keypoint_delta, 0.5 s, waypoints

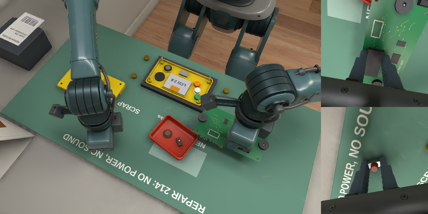R -126 589 230, 0 100 0, -9 0 100, 21. L 172 541 215, 1 100 0, 47 0 88, 27. Base. Camera 617, 0 88 48, 100 0 0

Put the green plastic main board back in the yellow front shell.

R500500500498500521502500480 L393503627487500478512500525 B500500500
